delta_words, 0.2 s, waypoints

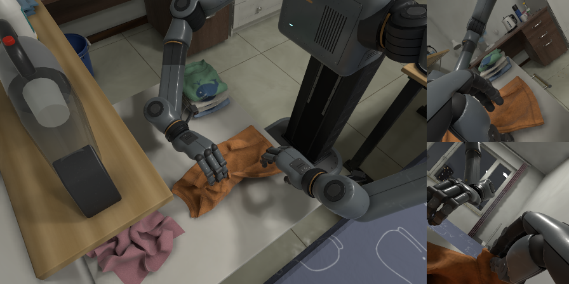R 14 664 366, 46 72 -51, 48 -69 -54, 0, tips 17 43 121, 24 57 124, 6 56 124, -13 53 121. L 181 690 398, -18 94 30, 54 34 -77, 46, tips 17 -15 123, 26 -78 125, 6 -78 124, -15 -78 121. Base. Camera 1496, 0 82 57, 100 0 0

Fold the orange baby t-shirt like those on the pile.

R right 0 tipaway 0t501510496i499492497m500497499r500502500 L left 5 down 32 away 16 tipaway 3 cw 7 tipleft 2 open 4t500502500i500497500m500498500r500498500 B499500500
